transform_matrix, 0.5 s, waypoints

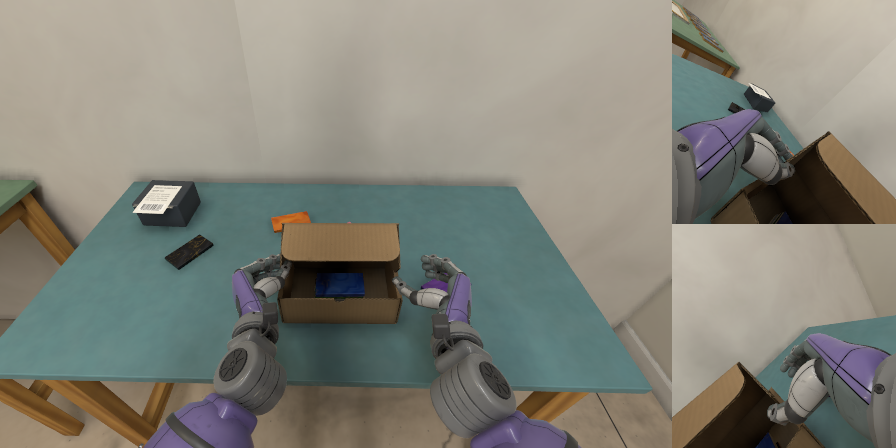R 447 -135 144, 79 52 -34, 57 -82 7, 53, tips 15 13 124, 21 81 125, 4 81 125, -12 82 122. L 480 102 129, 84 -48 -25, -50 -87 0, 2, tips 16 -37 124, 21 -55 126, 4 -53 125, -13 -54 121. Base. Head 0 42. Camera 89 1 579, 74 0 -67, 0 -100 0
right matrix: 0.245 0.569 0.785 0.447 0.246 -0.820 0.517 -0.135 0.938 0.067 -0.341 0.144; gripper: 0.053; thumb: 0.015 0.013 0.124; index: 0.021 0.081 0.125; middle: 0.004 0.081 0.125; ring: -0.012 0.082 0.122
left matrix: 0.215 -0.500 0.839 0.480 -0.125 -0.866 -0.484 0.102 0.969 -0.001 -0.248 0.129; gripper: 0.002; thumb: 0.016 -0.037 0.124; index: 0.021 -0.055 0.126; middle: 0.004 -0.053 0.125; ring: -0.013 -0.054 0.121
base: 0.000 0.000 0.000
head: 0.000 0.733

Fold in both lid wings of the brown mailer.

right matrix: 0.208 0.872 0.442 0.468 0.767 -0.426 0.480 -0.156 0.608 0.239 -0.757 0.210; gripper: 0.057; thumb: 0.015 0.010 0.124; index: 0.021 0.083 0.125; middle: 0.004 0.083 0.125; ring: -0.012 0.084 0.122
left matrix: 0.218 -0.504 0.836 0.480 -0.126 -0.864 -0.488 0.101 0.968 0.001 -0.252 0.128; gripper: 0.000; thumb: 0.017 -0.044 0.122; index: 0.021 -0.047 0.124; middle: 0.004 -0.051 0.124; ring: -0.012 -0.055 0.121
